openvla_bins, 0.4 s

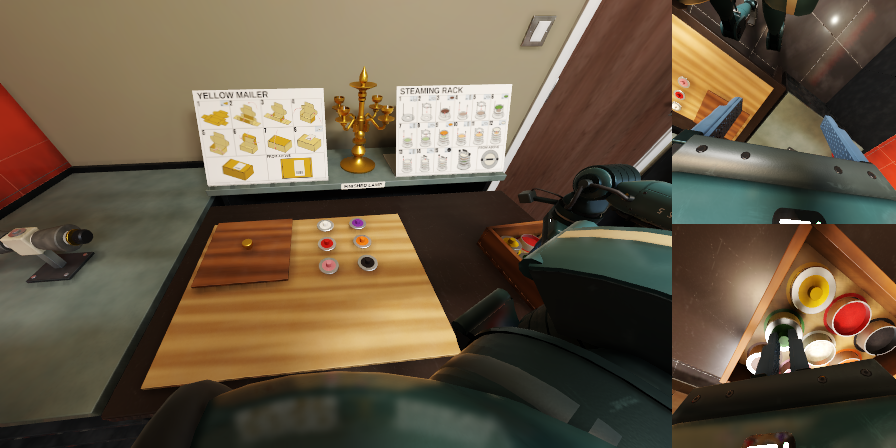R 479 80 539, 0 74 67, 59 -54 60, 14. L -320 50 47, 0 74 67, -87 34 -37, 110. Base. Head -30 42. Camera 487, 0 -74 -67

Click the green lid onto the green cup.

128 140 139 128 128 128 0 128 128 128 128 128 128 255 128 128 128 128 128
